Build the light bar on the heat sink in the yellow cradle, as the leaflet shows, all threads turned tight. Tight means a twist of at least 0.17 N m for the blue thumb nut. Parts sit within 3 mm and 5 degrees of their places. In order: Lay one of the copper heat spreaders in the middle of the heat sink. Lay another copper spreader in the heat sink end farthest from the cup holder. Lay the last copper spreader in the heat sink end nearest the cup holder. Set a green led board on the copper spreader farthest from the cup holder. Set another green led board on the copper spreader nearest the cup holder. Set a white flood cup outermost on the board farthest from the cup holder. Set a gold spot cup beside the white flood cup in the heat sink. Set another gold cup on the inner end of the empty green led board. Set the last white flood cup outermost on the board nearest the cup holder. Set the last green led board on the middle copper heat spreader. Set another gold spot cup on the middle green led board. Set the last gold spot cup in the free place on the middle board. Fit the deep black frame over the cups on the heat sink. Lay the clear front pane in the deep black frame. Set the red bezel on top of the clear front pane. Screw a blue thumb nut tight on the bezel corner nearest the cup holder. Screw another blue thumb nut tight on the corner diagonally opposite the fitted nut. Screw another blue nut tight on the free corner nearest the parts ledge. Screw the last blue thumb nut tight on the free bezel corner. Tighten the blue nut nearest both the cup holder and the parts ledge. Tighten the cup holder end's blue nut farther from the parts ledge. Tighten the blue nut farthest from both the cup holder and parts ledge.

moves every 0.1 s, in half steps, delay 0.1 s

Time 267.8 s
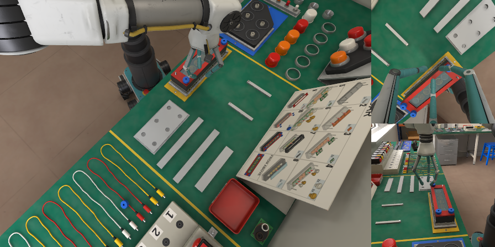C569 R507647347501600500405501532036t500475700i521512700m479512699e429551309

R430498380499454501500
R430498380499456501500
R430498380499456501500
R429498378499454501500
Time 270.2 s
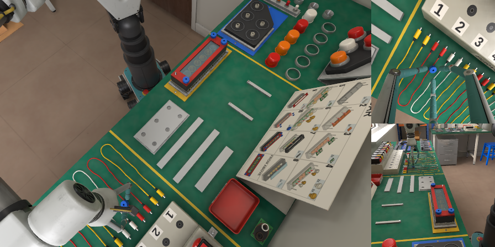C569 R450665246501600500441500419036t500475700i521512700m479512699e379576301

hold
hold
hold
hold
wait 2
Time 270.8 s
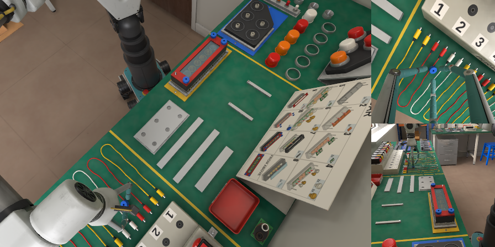C569 R450665247501600499441500419036t500475700i521512700m479512699e379576301

R501496504
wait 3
R490502496515514487500
R481506488531530474500
R473516482545544460500
R476520485547548457500
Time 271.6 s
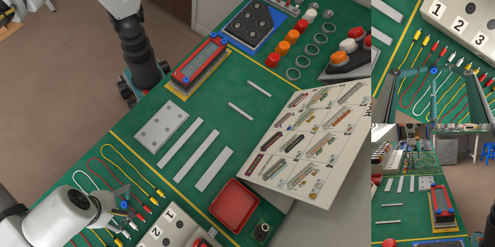C569 R449666246509599509434513426036t500475700i521512700m479512699e377582301

R486526495539540463500
R497526503528528474500t500504499i497498500m502499500
R507522507514516486500t500506499i495497500m504498500
R507516507t500506500
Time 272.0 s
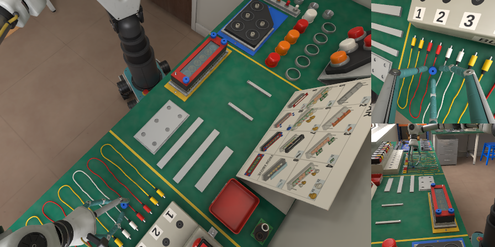C569 R448670246532591526426542447033t500477700i520512700m480512699e375591302

Rt500504500i495497500m504498500
R503502506t500504500i495497500m504497500
R501500504500500500500t500505500i495497500
R500498506t500501500i499499500m500499500
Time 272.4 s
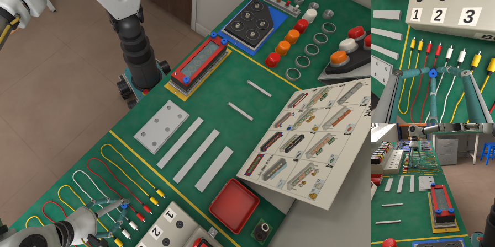C569 R449672246534590526425543450022t500483700i514508700m484509700e375592302

Rt500504498i495497497m505497498
Rt500508497i489494496m511494496
Ri490495497m509495497
Rt500507498i491495497
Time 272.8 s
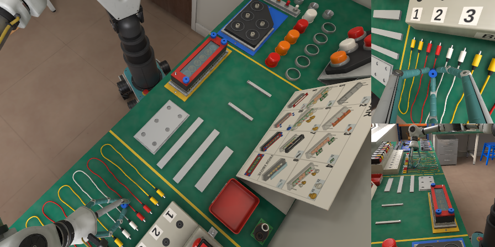C569 R449672246534590527425543450020t500484699i513508699m485509699e375592302

R501488504
R501470504m509494497
R504440510
R507410521t500507498i491494497
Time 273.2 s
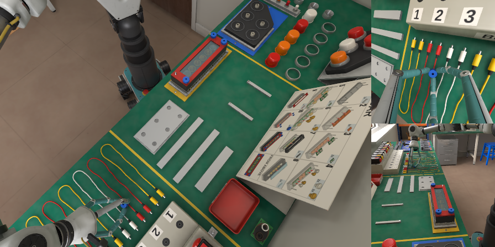C569 R449668247534590527425544450020t500484699i513508699m485509699e374590302

R516396541499484501500m510494497
R528402566494454506500e514450497
R541420590492424509500i490494496e539450491
R553440609487404510500e549454489
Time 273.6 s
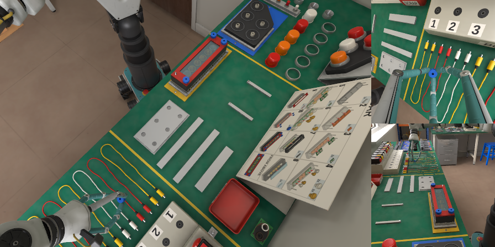C569 R452652256527591530436540434019t500484699i513507699m485509699e374582302

R556458624486398509500e544462492
R556474632486400506500
R555484636487404504500
R556492638487404502500
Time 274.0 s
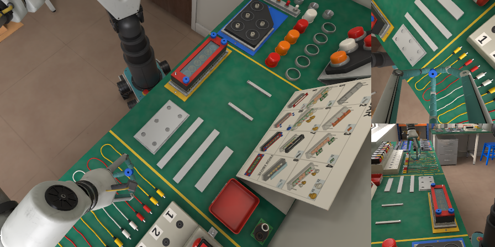C569 R460647277504595531483531407019t500484699i513507699m485509699e380576301

R556494640487404499500
R556496640486402497500e547482495
R555496639486402495500e548478496
R553496641487402493500e554482496
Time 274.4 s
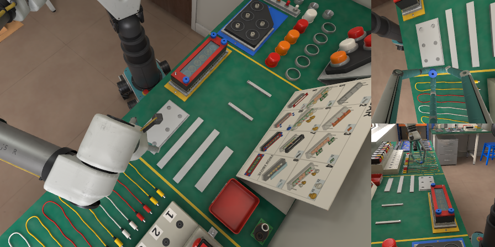C569 R469647299490597521537523410019t500484699i513507699m485509699e388572300

R550498641490402490500e558484498
R550498641491402489500
R549496639493402487500
R549496639494402486500t500508498i491495497m510493496
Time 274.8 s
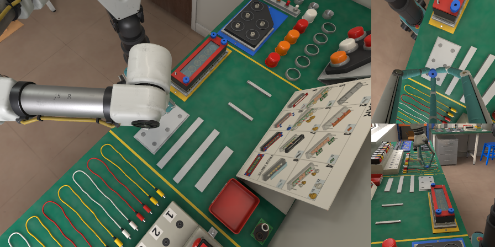C569 R477647322488599507582514444019t500484699i513507699m485509699e399569300

R548498638497402486500e574494504
R548498638498402484500
R546498634500408486500
R545498627501420487500
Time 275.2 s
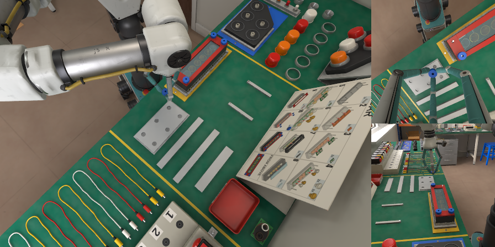C569 R484647341493600500599507491019t500484699i513508699m485509699e413568301

R537504605501434490500
R527508579503444491500
R516512549503458494500
R507510524503474497500
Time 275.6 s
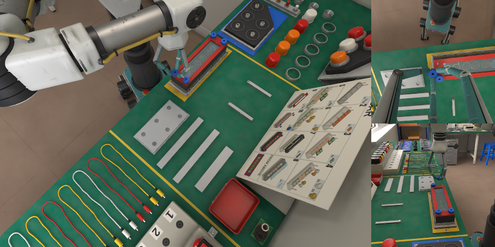C569 R491648358499600499595501530019t500484699i513508699m485509699e424569303

R503508508
R500504503501498499500
hold
hold
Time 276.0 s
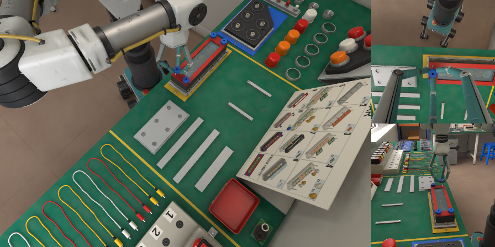C569 R491650360500600500593500537019t500484699i513508699m485509699e424571302

hold
hold
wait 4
R494506509e499498501
R487510513
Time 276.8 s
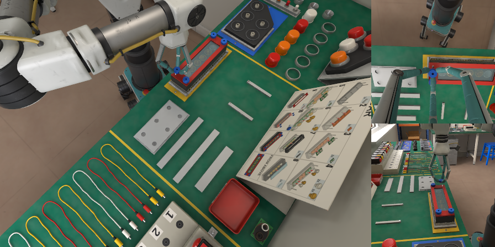C569 R491650360500600500593500537019t500484699i513508699m485509699e424571302

R487514513
R492512509
R497512506
R500510503
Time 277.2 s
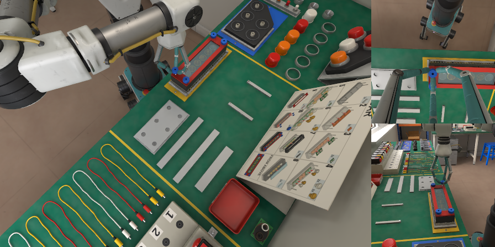C569 R489653361500600500593499537019t500484699i513508699m485509699e424571302

R501510504
R501510501
hold
hold
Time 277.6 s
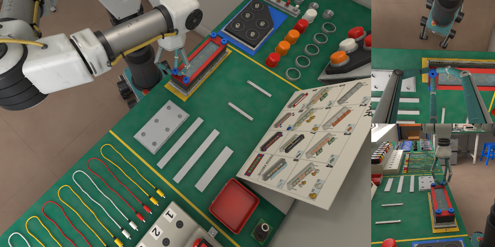C569 R489654361500600500593499537019t500484699i513508699m486509699e424572302

hold
R501500501500550500500
R501500501500598500500e500492503
R501500501500638500500
